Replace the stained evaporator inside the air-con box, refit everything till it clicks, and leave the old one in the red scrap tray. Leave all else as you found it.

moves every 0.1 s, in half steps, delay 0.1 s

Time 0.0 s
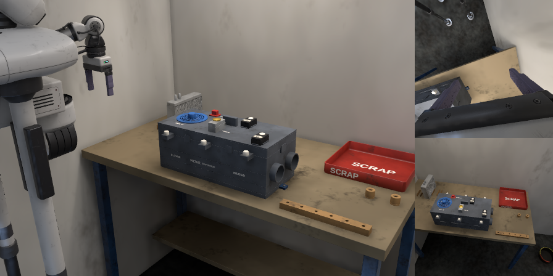C522 R401606633500600501427500568110e329576585

hold
R500494500
R500480500e500482500
R500464500e500464500
R500454500e500454500
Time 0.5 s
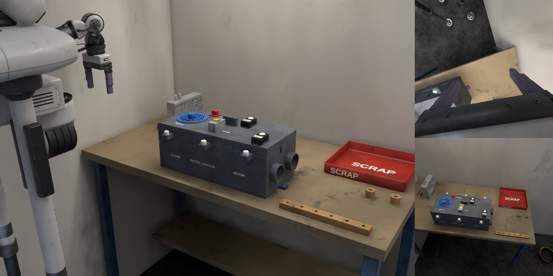C522 R401603633500600501427500568110e329575585

R500454500e500454500
R500458500e500456500
R500472500e497468501
hold
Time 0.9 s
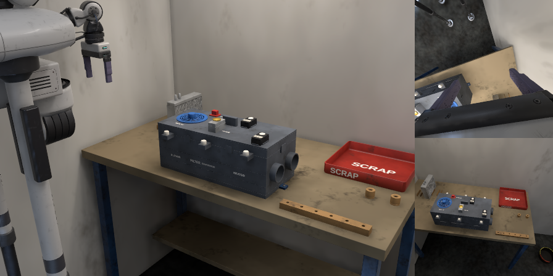C522 R401593633500600501427500568110e329563585

hold
hold
hold
hold
B501499500
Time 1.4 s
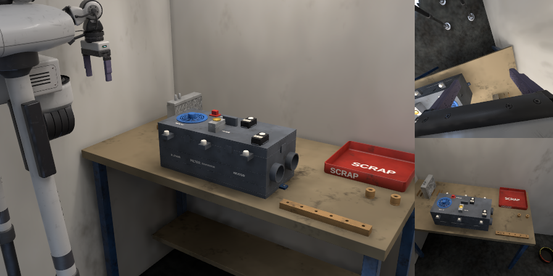C522 R401593633500600501427500568110e329563586

B504495501
B510487502
B516479503
B521473504
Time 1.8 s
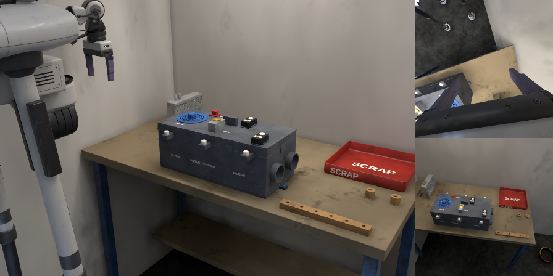C522 R406593632500600501426500568110e335563585

B524468505
B527464505
B530461505
B531460506
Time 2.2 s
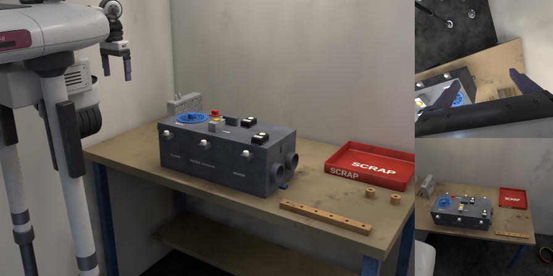C522 R420593631500600501426500567110e347563583

B530461506
B528464506
B526467505
B522471504
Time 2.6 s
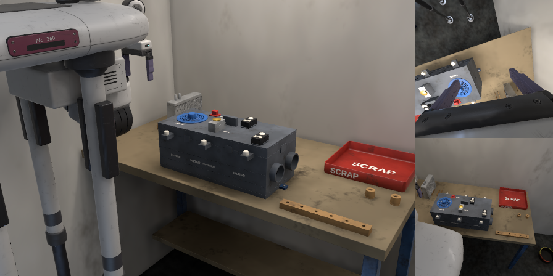C522 R440593631500600501424500565110e370563581

B518477503
B512484502
B506492501
hold
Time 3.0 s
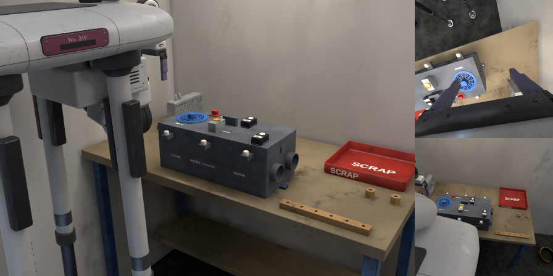C522 R449593630500600501424499565110e379563580

hold
hold
hold
hold
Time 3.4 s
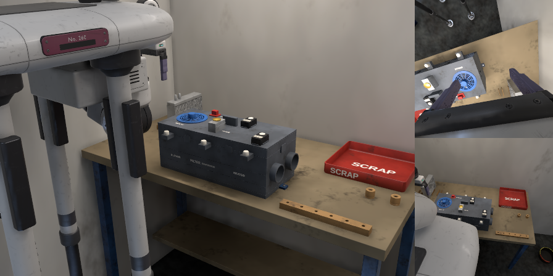C522 R448593630500600501424500565110e379563580

R510518480500498500460
R519540457500496500460
R528558437499496502460
R534568429499494502500e489512492
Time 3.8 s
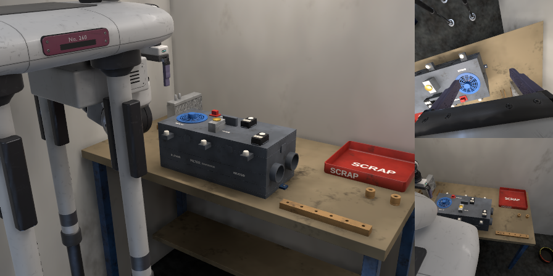C522 R451598624500600501423499563109e378564579

R537572425499494502460e489512495
R533572427498494499460e496514499
R525572444498494499461e495518504
R516570464e500522507
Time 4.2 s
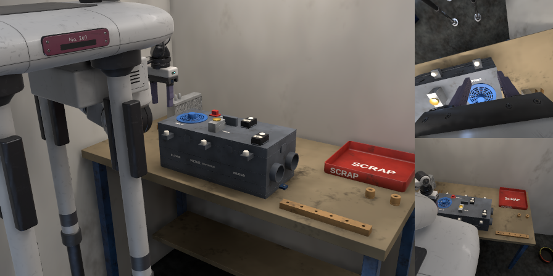C522 R459614609499600500420499560051e376567578

R508568481e497528508
R504566491e497530508
R502560497e498522506
R500548500e499518504
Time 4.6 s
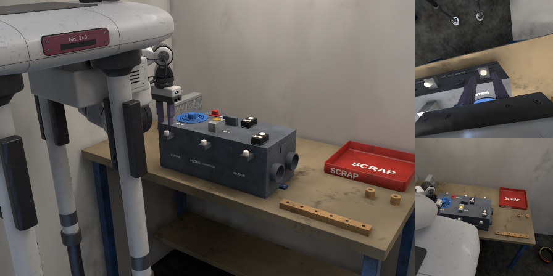C522 R461628606499600500419499559034e375573580

R500528500e498516503
hold
hold
hold
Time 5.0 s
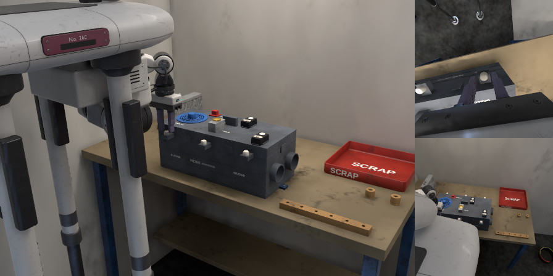C522 R461634605499600500419500559034e375576581

hold
hold
R499500502
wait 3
R498510499
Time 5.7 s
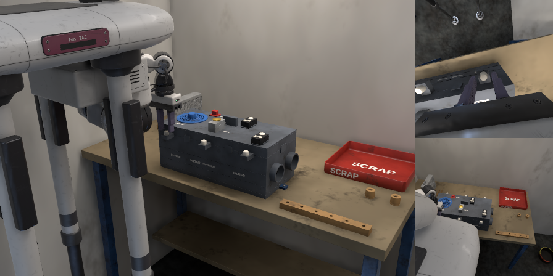C522 R461634606499600500419500559034e374576581

R500520497500500500466
R500516497
R500506500
hold
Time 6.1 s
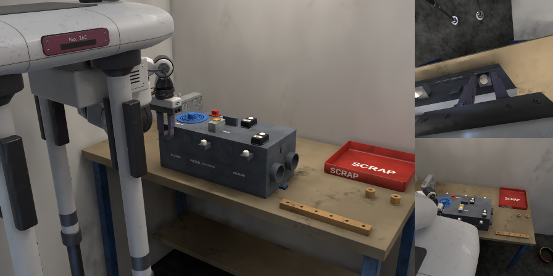C522 R460636605499600500419499559034e374577581

hold
hold
R500496500
R500478500
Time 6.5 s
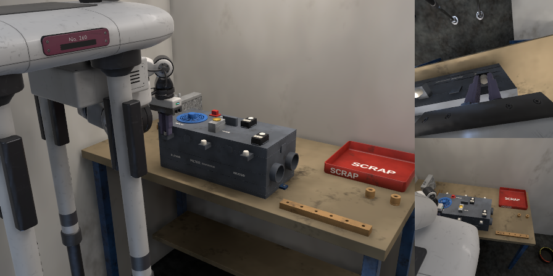C522 R461636605499600500419500559016e374577581

R500456500
R506444495
R519452487e514468505
R543468472e531466522
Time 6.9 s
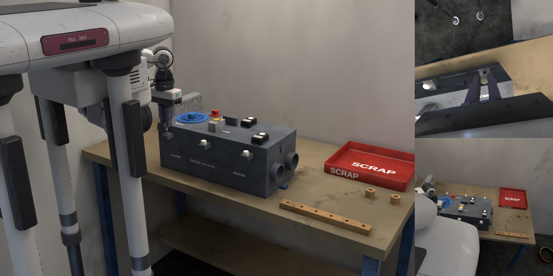C522 R462628605500600500419499559016e375574580

R562482456e548466537
R575492443
R584494438
R590494434500500500500e591484565
